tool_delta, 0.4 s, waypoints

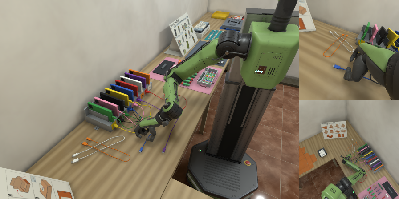R -48 756 617, -20 93 -31, -91 -6 41, 13, tips 17 27 106, 17 67 108, 7 44 74, -10 40 66. Base. Camera 789, -2 63 78, 100 2 0

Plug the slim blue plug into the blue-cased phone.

R523493550510501496501t500499500i500500500m500500500r500500500 B500500500
